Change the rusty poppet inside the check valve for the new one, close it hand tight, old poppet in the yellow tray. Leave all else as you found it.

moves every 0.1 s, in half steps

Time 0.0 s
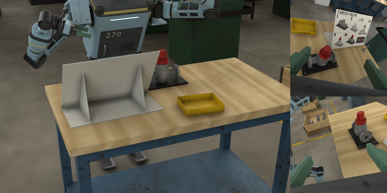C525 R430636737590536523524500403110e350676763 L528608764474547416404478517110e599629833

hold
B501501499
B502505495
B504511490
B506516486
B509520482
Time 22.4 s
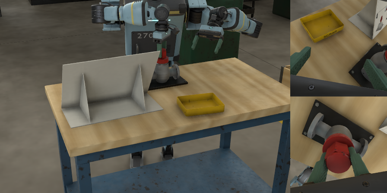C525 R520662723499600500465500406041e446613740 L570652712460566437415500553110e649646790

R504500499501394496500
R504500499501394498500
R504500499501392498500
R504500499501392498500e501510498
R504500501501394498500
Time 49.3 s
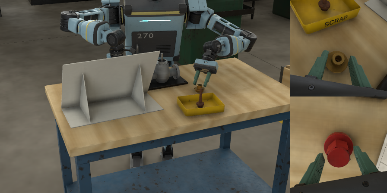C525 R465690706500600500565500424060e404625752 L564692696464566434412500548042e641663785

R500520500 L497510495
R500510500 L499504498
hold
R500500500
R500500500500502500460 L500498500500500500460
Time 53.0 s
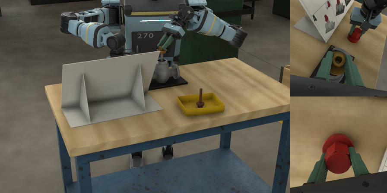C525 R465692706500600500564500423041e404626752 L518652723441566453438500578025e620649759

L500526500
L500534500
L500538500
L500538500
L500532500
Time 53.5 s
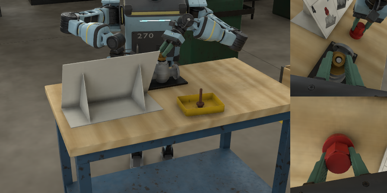C525 R465692706500600500564500423041e404626752 L518661723440565453438499578025e621654761

L500528500
L501520502
L500512500
L500504500
L500504500501500498500
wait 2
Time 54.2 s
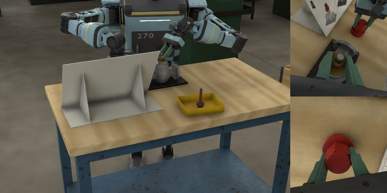C525 R465692707500600500564500423041e404626752 L518665723440565453438500579025e622657762

L500504500501500498525
hold
hold
hold
R500498500
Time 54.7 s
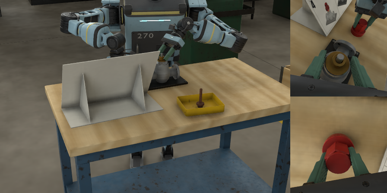C525 R465692707500600500564500423041e404626752 L518665723441566453438500578050e622657762

R500490500 L505492504
R502478501500498500500 L512480508
R512458503500488500500 L525462513
R523440506500474500500 L541452516500496500500
R542432514500452500500 L563456503500490500500
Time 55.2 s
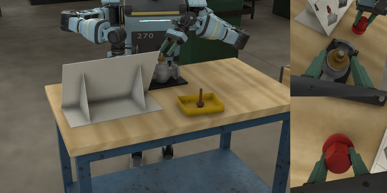C525 R468684707500600500572500430041e405623751 L524658725442566453437500578050e626652764

R557430518500434500500e533466486 L580470489500486500500
R567430521500424500500e544460483 L594482476500482500500
R571430522500420500500 L600488470500480500500
R570430524500418500500 L603490466500478500500
R571428522500418500500 L603490466500478500500
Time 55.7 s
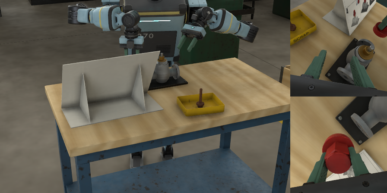C525 R485665713500600500600500494041e416614747 L549653719450566443425500566050e641648778

R571430522500418500500 L600492468500480500500
R571432522500418500500e561468488 L591494471500482500500
R571434522500418500500e563470491 L568496480500486500500
R571438522500418500500e564474493 L543496487500490500500
R573460522500420500500e569484492 L521498493
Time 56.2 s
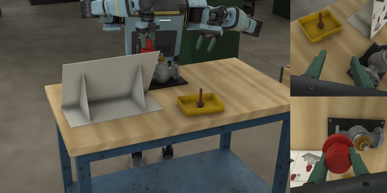C525 R505647718500600500575500566041e433606744 L569651712459566437416500554050e649645789

R573482522500426500500e564494493
R563506520500444500500
R548518515498464499500
R530518511498482499500
R515510504
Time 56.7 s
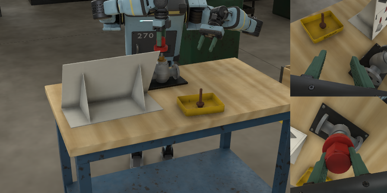C525 R520648723499600499539501592041e447607742 L570651712460566436416500554050e649645790

R506504502
R502500501
hold
hold
R500504500
R500514500
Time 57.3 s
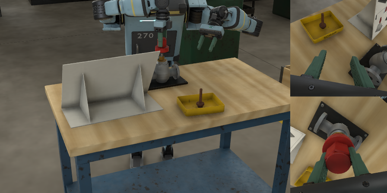C525 R521649723499600499539501592041e447608741 L570651712460566436416500554050e649645790

R500528500
R500536500
R498540499
R500538500
R500532500
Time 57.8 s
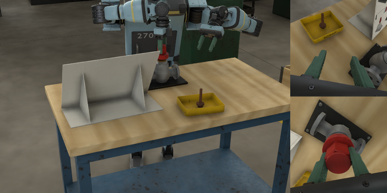C525 R521658723499600499539501592041e446613740 L570651712460566436416500554050e649645790

R500524500
R500516500
R500510500500508500500
R500504500500544500500
R500504500500584500500e497488503
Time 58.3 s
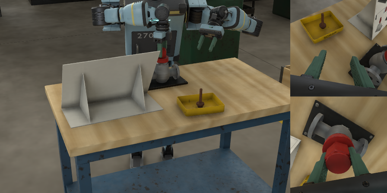C525 R521662723499600499551501586041e446614740 L570651712460566436416500554050e649645790

R499504502500604500500
R501504502500608500500
R501504502500608500500e501484504
R501504502500608500500
R503504503500608500500
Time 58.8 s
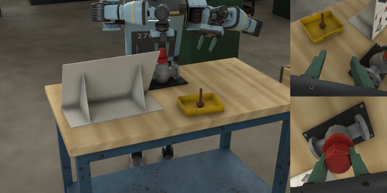C525 R520662723499600500600501504041e446610741 L570651712460566436416500554050e649645790

R503504503500608500500e500480506
R503504503501608498500
R505504504500608500500
R505502504500608500500
R505502504500608500500
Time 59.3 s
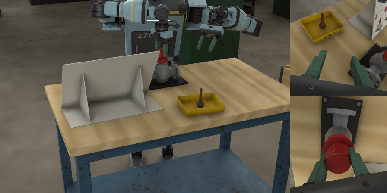C525 R520662723499600500556500417041e446605742 L570651712460566436416500554050e649645790

R506502502500608500500e506478508
R508502502500608500500
R508502502500608500500
R508502500500608500500e507474510
R508502500500608500500e509474511
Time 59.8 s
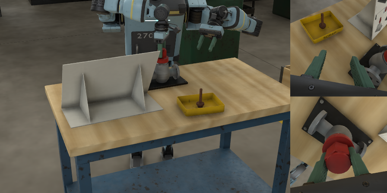C525 R520662723499600500460500408041e447599744 L570651712460566436416500554050e649645790

R508502500500608500500e511474511
R506502500500608500500e511474513
R507502498500608500500
R507502498500610500500
R507502498500610500500
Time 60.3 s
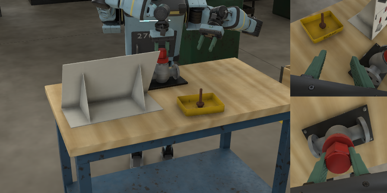C525 R520662723500600500401500486041e449593748 L570651712460566436416500554050e649645790

R507502498500608500500e516470517
R504502499500608500500
R504502499500608500500
R504502499500600500500
R504500499500564500500
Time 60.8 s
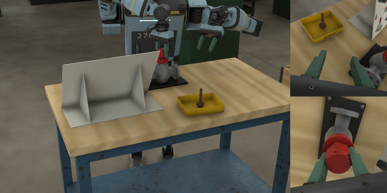C525 R521662723500600500434500575041e453585752 L570651712460566436416500554050e649645790

R504500499500524500500
hold
hold
R502502501500500500519
hold
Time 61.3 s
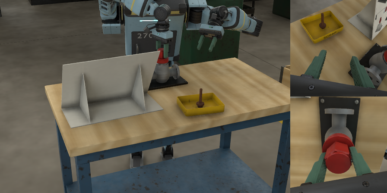C525 R521663723500600499442500581053e453585753 L570651712460566436416500554050e649645790

hold
hold
R500500500500476500500e495516488
R500500500500434500500
R499500498500404500500
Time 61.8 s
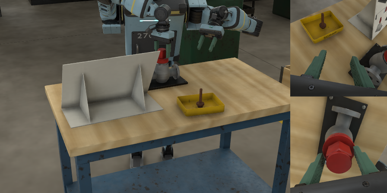C525 R521663723500600500419500558060e452588751 L570651712460566436416500554050e649645790

R498498499500394500500
R500498500500394500500
R500500500500394500500
R500500500500394500500
R500500500500394500500
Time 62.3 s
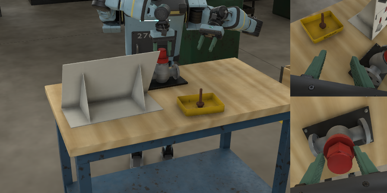C525 R521662723499600500407499462060e448596746 L570651712460566436416500554050e649645790

R500500500500394500500
R500500500500394500500e492520492
R500500500500394500500
R498500499500394500500
R500502500500394500500
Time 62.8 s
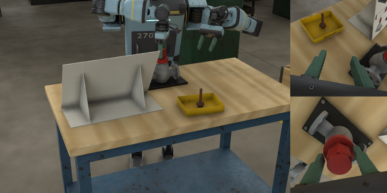C525 R521662723499600500482500402060e447603743 L570651712460566436416500554050e649645790

R500500500500394500500e495516495
R500500500500394500500
R500500500500394500500
R500500500500394500500
R498500499500394500500e499514496
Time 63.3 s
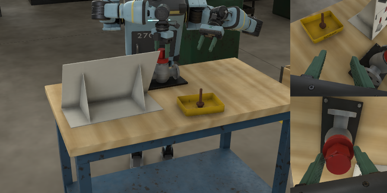C525 R521662723500600499573500432060e446608741 L570651712460566436416500554050e649644790

R500500500500392500500e498504499
R500500500500392500500
R500500500500394500500e501506498
R500500500500394500500
R500500500500394500500
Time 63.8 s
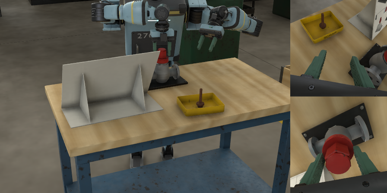C525 R521662723500600500596500526060e445610741 L570651712460566436416500554050e649645790

R500500500500394500500
R498500499500394500500
R498500499499394502500e501508498
R500500500499418502500
R502500501500460500500 L500500500
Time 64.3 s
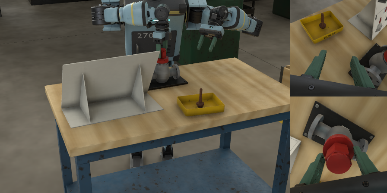C525 R521662723499600500543501590060e446614740 L570651712460566436416500554050e649645790

hold
hold
R500500500500500500460
R500500500500500500460
R500500500500502500460
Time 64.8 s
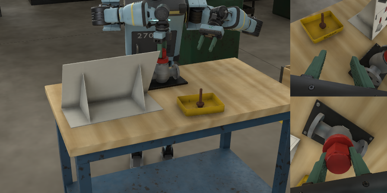C525 R521662723499600500541501591041e446614740 L570651712460566436416500554050e649645790

R500500500500502500460
R500500500500500500490
R500500500500500500490
R500500500500524500490
R500500500500566500500
R500500500500596500500
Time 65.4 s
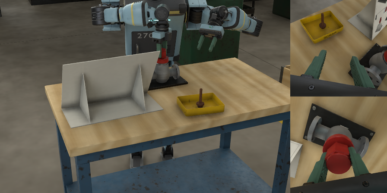C525 R521662723499600500561501579041e446614740 L570651712460566436416500554050e649645790

R500500500500606500500
R500500500500606500500e496482505
R500500500500606500500
R500500500500606500500
R500500500500606500500e498482506
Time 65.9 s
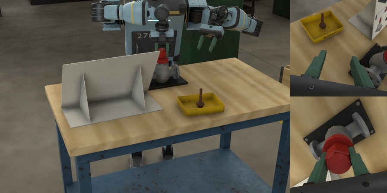C525 R520663723499600500600501491041e445610741 L570651712460566436416500554050e649645790

R502500501500606500500
R502500501500608500500
R502500501500608500500e500482506
R502500501500606500500
R502500501500606500500e502476509
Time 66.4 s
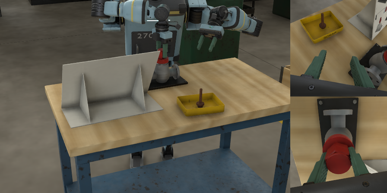C525 R520663723499600500546500411041e446605742 L570651712460566436416500554050e649645790

R502500501500606500500
R502500501500606500500
R502500501500606500500
R502500501500606500500e506476510
R502500501500606500500
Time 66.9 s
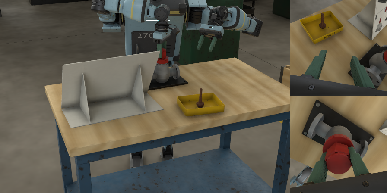C525 R520663723499600500449499414041e447599745 L570651712460566436416500554050e649645790

R502500501500606500500
R502500501500606500500e511472513
R502500501500606500500
R502500501500608500500
R502502501500608500500
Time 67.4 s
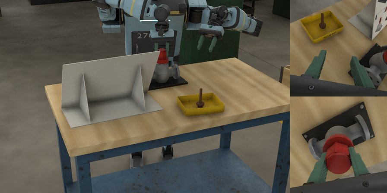C525 R520663723499600500400499497041e449592748 L570651712460566436416500554050e649645790

R502502501500606500500
R501502502500606500500e515470519
R501502502500606500500
R503502503500582500500
R501502502500540500500
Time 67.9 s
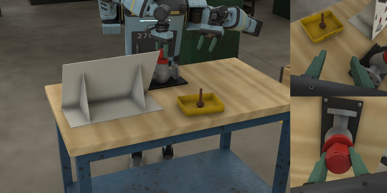C525 R520663723500600500438500579041e453585752 L570651712460566436416500554050e649645790

hold
hold
R501500502500498500519
hold
R502500501
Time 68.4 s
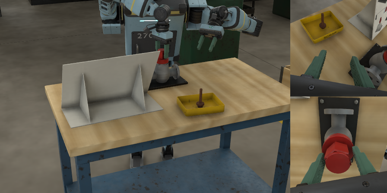C525 R520663723500600500442500582060e453585753 L570651712460566436416500554050e649645790

hold
R500500500500492500500
R498500499500456500500e485526481
R498500499500416500500
R499502498500398500500
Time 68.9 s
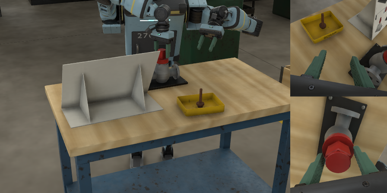C525 R521663723500600500419500558060e450589750 L570651712460566436416500554050e649644790

R501500498500394500500
R500500500500392500500
R500500500500394500500
R500500500500394500500
R500500500500394500500e492520492
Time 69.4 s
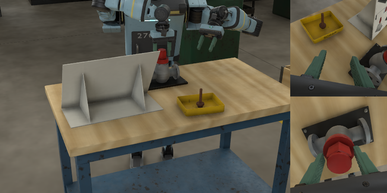C525 R521663723499600500407499463060e448598745 L570651712460566436416500554050e649645790

R500500500500394500500
R500500500500394500500
R500500500500394500500
R500500500500394500500e496520493
R500500500500394500500
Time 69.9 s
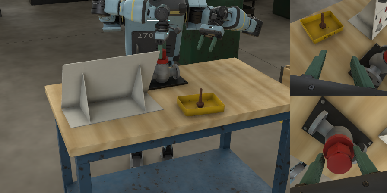C525 R521663723499600500482499402060e446604743 L570651712460566436416500554050e649645790

R500502500500394500500
R500500500500394500500e495518495
R500500500500392500500
R500500500500392500500
R500500500500394500500e499508498
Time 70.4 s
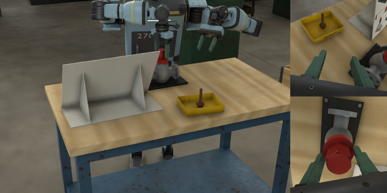C525 R521663723500600499574500433060e446609741 L570651712460566436416500554050e649645790

R498500499500394500500e500498500
R500500500500394500500
R500502500500394500500
R501500498500394500500
R501500498500394500500e501508498
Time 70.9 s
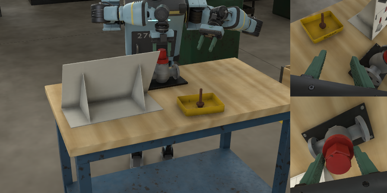C525 R521663723500600500597500526060e445612740 L570651712460566436416500554050e649645790

R500500500499394502500
R499500502499394502500
R500500500500400500500
R500500500500438500500
R500500500500478500500
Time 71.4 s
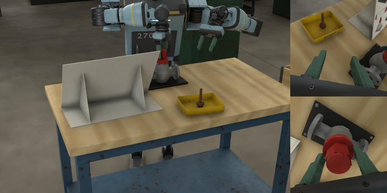C525 R520663723500600500543500590060e445615739 L570651712460566436416500554050e649645790

hold
R500500500500500500460
R500500500500502500460
R500500500500502500460
R500500500500500500460
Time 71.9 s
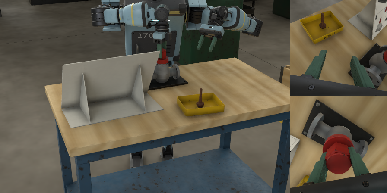C525 R521663723500600500542500591041e445615739 L570651712460566436416500554050e649645790

R500500500500506500500
R500500500500544500500
R500500500500586500500e499484504
R500500500500604500500
R500500500500606500500
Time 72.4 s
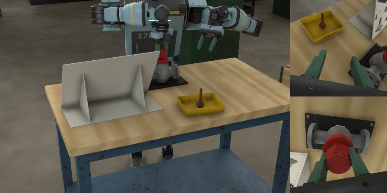C525 R521663723500600500582501558041e445613740 L570651712460566436416500554050e649645790

R500500500500606500500
R500500500500606500500e501482504
R500500500500606500500
R500500500500606500500
R502500501500608500500
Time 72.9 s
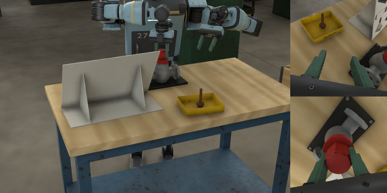C525 R520663723499600500593500462041e445609741 L570651712460566436416500554050e649644790

R502500501500608500500e502480507
R502502501500606500500
R502502501500606500500
R502502501500606500500e504478507
R502502501500606500500
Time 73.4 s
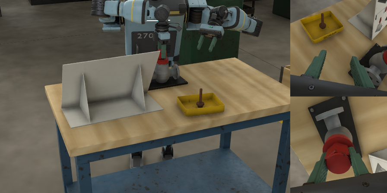C525 R520663723499600500517500401041e446604743 L570651712460566436416500554050e649645790

R502502501500606500500
R502502501500606500500
R502502501500606500500e505474512
R502502501500606500500
R502502501500606500500
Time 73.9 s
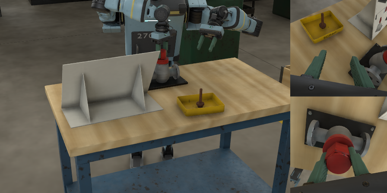C525 R520663723499600500426499433041e447598745 L570651712460566436416500554050e649645790

R502502501500606500500
R502502501500606500500e511472513
R502502501500606500500
R502502501500608500500
R502502501500608500500
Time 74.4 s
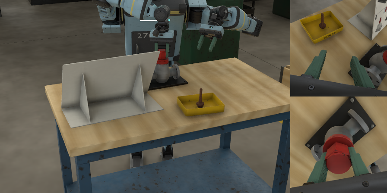C525 R520663723499600500404500527041e450591749 L570651712460566436416500554050e649645790

R501502502500606500500
R501502502500598500500e517470519
R501502502500562500500
hold
hold
